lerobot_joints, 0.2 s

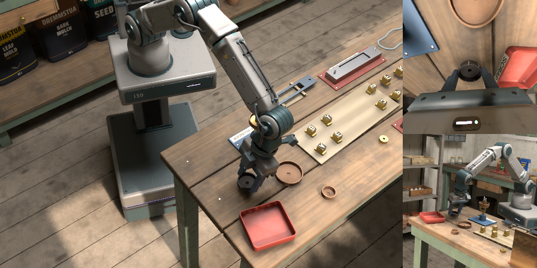R joints -19 45 2 75 -18 63 107, 649 165 857, 5 -24 -97, 98 22 0, 54. Torso joints 428. Camera 1253 -134 1890, -60 16 -78, 26 97 0
{"j1.pos": -19.5, "j2.pos": 45.2, "j3.pos": 2.2, "j4.pos": 75.3, "j5.pos": -17.7, "j6.pos": 62.8, "j7.pos": 107.1, "grip.pos": 49, "t1.pos": 427.7}

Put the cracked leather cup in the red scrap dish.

{"j1.pos": -16.5, "j2.pos": 45.4, "j3.pos": 6.1, "j4.pos": 69.7, "j5.pos": -20.5, "j6.pos": 64.2, "j7.pos": 89.4, "grip.pos": 47, "t1.pos": 427.6}
